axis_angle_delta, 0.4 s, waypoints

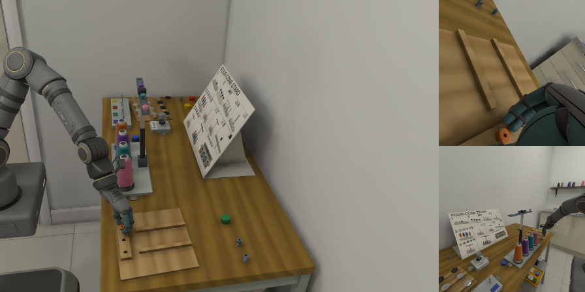R 421 -206 28, 0 -2 -100, 50 -86 2, 26, tips 13 20 105, 17 58 105, 4 59 106. Base. Camera 414 -1036 780, 25 82 -51, 97 -24 10

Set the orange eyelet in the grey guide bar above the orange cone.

position: 0.0 0.0 0.0; gripper: 1.0; thumb: 0.0 0.8 0.0; index: 0.0 -1.0 0.0; middle: 0.0 -1.0 0.0
base: 0.0 0.0 0.0
